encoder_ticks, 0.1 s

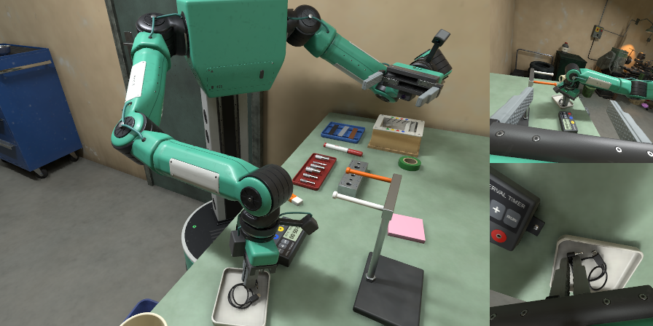R joints 62 16 -58 59 -133 100 -53, 738 -188 18, 0 -17 -99, 100 -8 1, 6. L joints 32 51 -22 111 115 -43 139, 606 196 304, 41 -91 -7, -91 -41 10, 110. Torso joints 642. Camera 1112 -306 512, -82 26 -51, 32 95 -3
2753,2234,1391,2721,534,3181,1450,6,2415,2624,1798,3307,3359,1558,3634,110,642

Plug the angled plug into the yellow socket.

2752,2233,1392,2720,535,3179,1451,0,2416,2624,1798,3307,3359,1557,3634,110,641
